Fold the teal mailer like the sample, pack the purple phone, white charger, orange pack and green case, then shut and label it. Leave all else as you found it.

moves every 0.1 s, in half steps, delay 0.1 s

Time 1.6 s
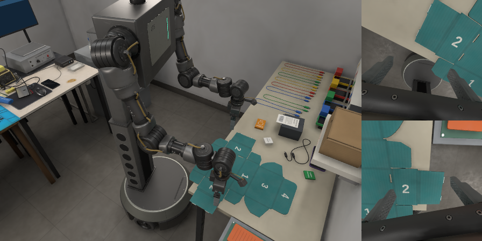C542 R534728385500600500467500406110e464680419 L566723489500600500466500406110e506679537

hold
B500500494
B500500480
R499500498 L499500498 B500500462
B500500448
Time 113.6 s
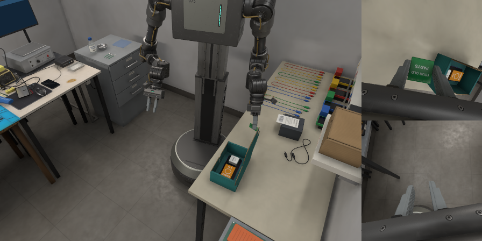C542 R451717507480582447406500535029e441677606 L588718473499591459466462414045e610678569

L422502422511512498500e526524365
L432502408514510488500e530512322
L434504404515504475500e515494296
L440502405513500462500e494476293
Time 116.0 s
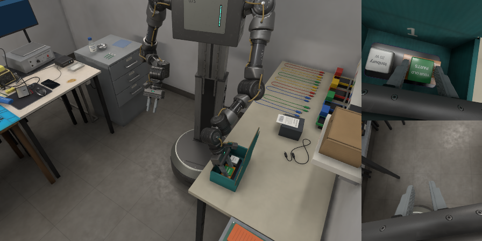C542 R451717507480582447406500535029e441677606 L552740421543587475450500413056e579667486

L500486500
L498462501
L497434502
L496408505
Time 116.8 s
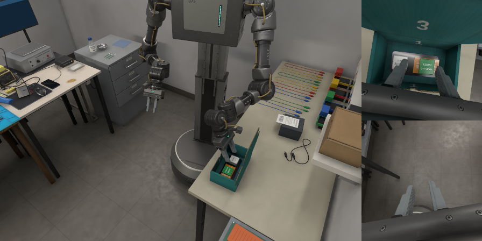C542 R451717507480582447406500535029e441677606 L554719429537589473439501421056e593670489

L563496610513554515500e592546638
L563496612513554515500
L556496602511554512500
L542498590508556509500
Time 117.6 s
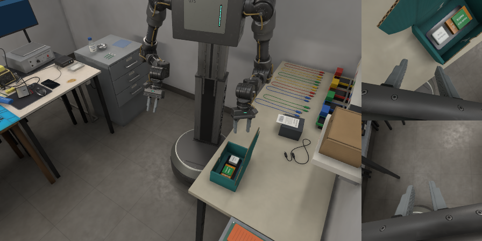C542 R451717507480582447406500535029e441677606 L570717464498595468400496494056e611682544

L478496508483558497500
L484496509486546497500
L490496507491530497500
L495498503
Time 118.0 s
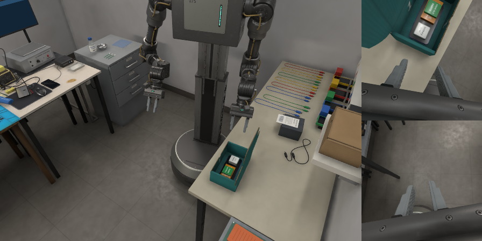C542 R451717507480582447406500535029e441677606 L565716466486591461406499533056e594682559

hold
L505502497500500500500
hold
hold
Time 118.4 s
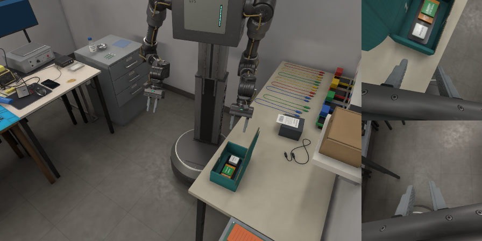C542 R451717507480582447406500535029e441677606 L566716466485591461407500536056e592682561

hold
hold
hold
B504500497
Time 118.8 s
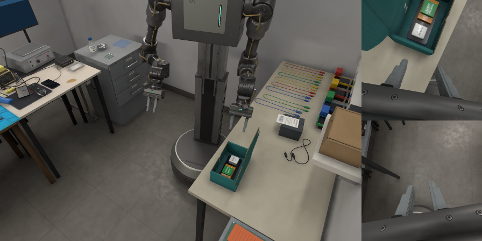C542 R451717507480582447406500535029e441677606 L565716466485591461407500536056e591682561

B510500493
B518500488
L497502495500500500500 B525500482
B533499476
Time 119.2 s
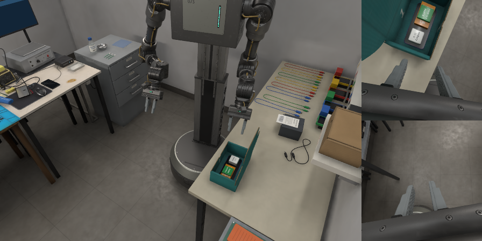C542 R448717504478582447407500537029e439677603 L561715461484591461407500538056e590682557

L498502497 B539499472
B545499470
B551498467
B557498462
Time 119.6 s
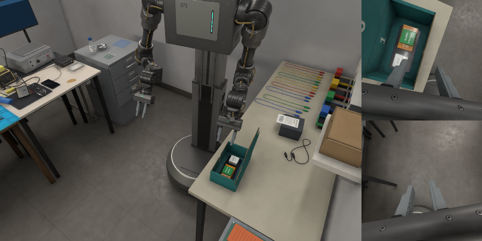C542 R435717496474582449411500545029e435677596 L544716442481591462411500546056e582682537

B560498462
R497502500 B564497459
B568497456
L499498501 B570497455
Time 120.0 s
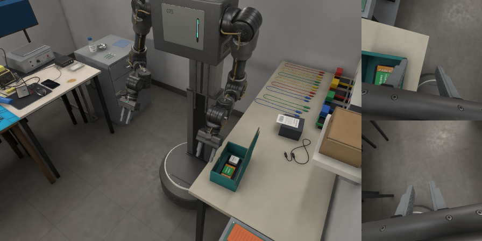C542 R414717485468582453417500556029e427677584 L515716418476591465418500557056e566682509

B570497456
B572497453
B571497454
B570497454
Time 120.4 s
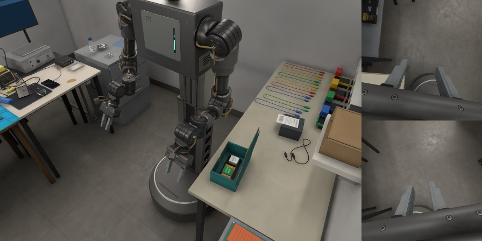C542 R388717474462582458426500567029e416677572 L480716394472591469426500567056e542682477

B569497456
B566497458
B564497459
B559497463
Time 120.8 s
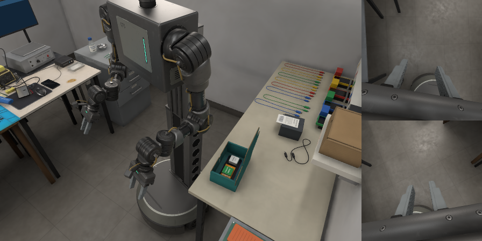C542 R363717469456582463436500577029e403677561 L442716377468591473436500577056e515682450

B555498466
R502498501 B550498469
B544498472
B538499476
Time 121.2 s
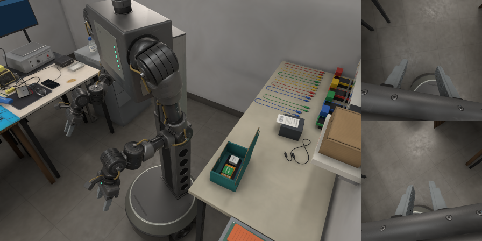C542 R343717466453582468444500583029e392677553 L412716366465591477445500583056e491682431

B531499482
B523499486
L504498501 B516499490
R504498501 B510499494
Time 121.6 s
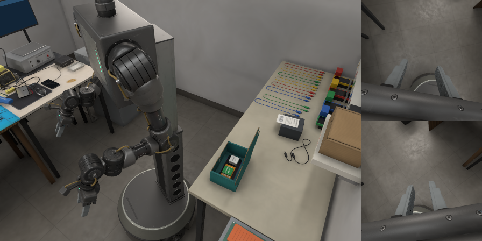C542 R332717466451582471449500586029e385677550 L395716362464591478449500586056e477682421

B503499499
B499499503
B498499508
B498499513
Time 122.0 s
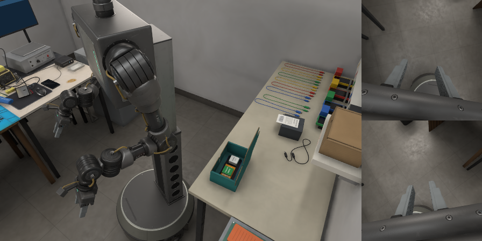C542 R331717464451582471448500586029e383678548 L395716361464591478449500586056e474682420

B497499520
B497499526
L503500499 B497499530
B496499535
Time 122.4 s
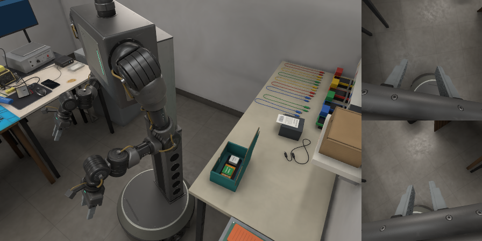C542 R332717457453582467443500582029e380678545 L403716359466591476443500582056e478682423

R501500498 B495499540
B494499546
B494499550
B494499554
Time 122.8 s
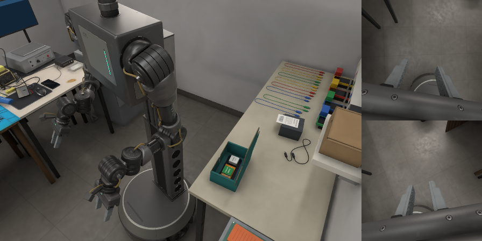C542 R337717444458582461432500574029e373678538 L420716356469591472433500574056e485682429

B493499558
B493499562
L502500501 B493499565
B492499568
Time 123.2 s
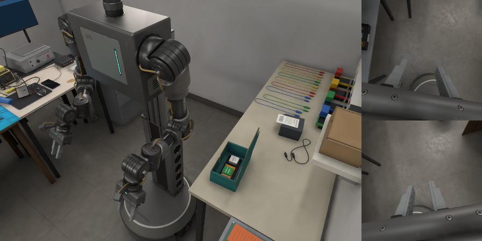C542 R345717427466582454420500560029e364678526 L444716356475591466420500561056e493682439

B491499572
B491499575
B492499577
B492498579
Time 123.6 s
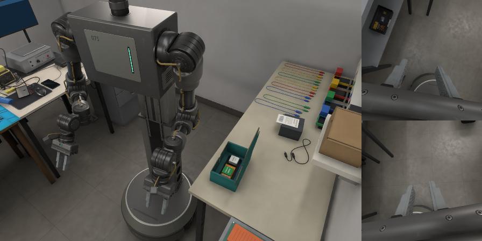C542 R360717409477582448409500541029e356678510 L472716361483591461409500541056e501682454

L502500499 B491498581
B490498582
R503498501 B491498581
B491498583
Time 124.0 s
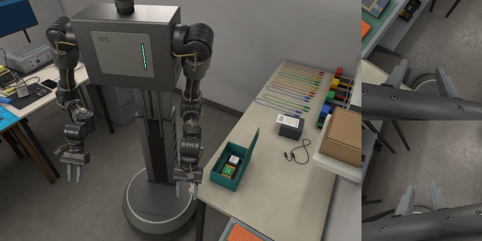C542 R381717393490582444401500517029e352678490 L502716375493591458401500517056e506682471

B491498584
B490498585
B491498584
B491498583
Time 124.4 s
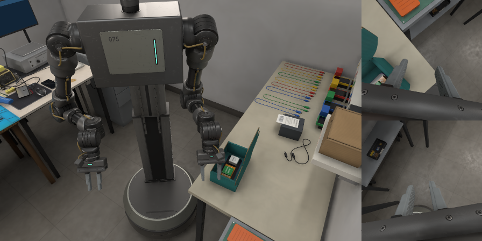C542 R407717382505582443400500490029e354678468 L527716396504591458400500491056e506682490

R498500500 B491498583
B491498582
B492498579
B492498579
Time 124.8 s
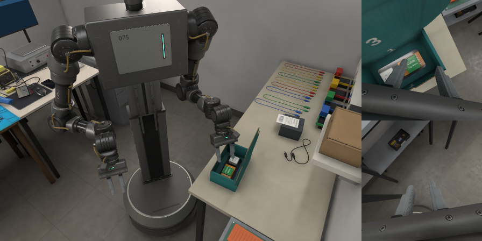C542 R433717379519582446406500466029e360678449 L546716422514591460406500467056e502682508

B492498578
B492498574
B492498569
B493498566
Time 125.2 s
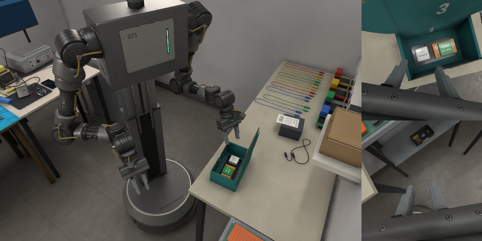C542 R457717381531582452417500445029e370678432 L558716450523591465416500445056e494682524

L498500499 B494497563
B495497561
B495497557
B495497553
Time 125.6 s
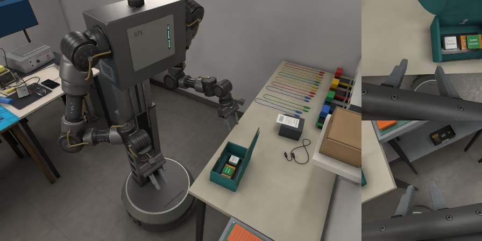C542 R476717388540582459428500430029e381678421 L561716474529591470428500431056e486682536

B495497549
B496497543
B497497538
R498500499 L501500498 B498497535
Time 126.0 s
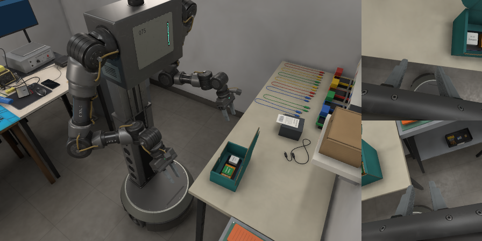C542 R489717395545582465439500421029e391678414 L561716492533591474438500421056e477682543

B498497530
L501500498 B498497526
B499497520
B499497514
